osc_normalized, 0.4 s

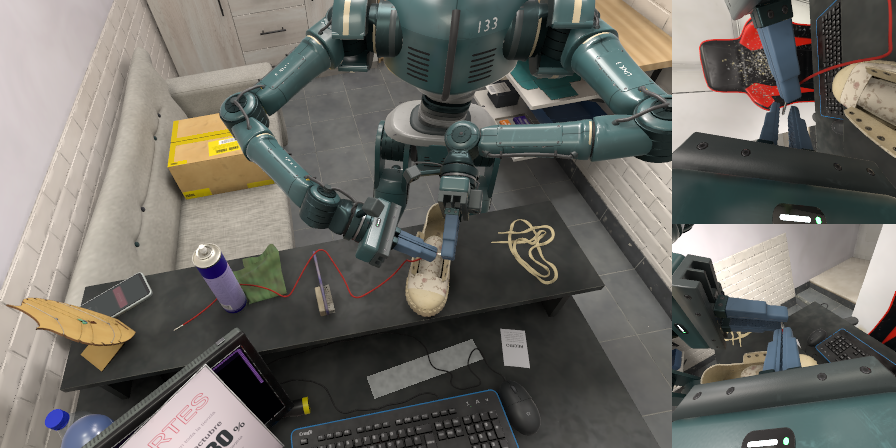R 524 -7 159, 9 93 -37, 100 -9 0, 1. L 521 26 164, 91 -5 -42, -40 17 -90, 14. Base. Camera 951 -30 785, -59 -19 -79, -20 98 -9

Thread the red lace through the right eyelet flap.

[-0.076, -0.178, -0.037, 0.068, 0.070, -0.013, 1.00, -0.008, 0.047, -0.076, -0.241, 0.410, -0.105, 0.82, 0.000, 0.000, 0.000]
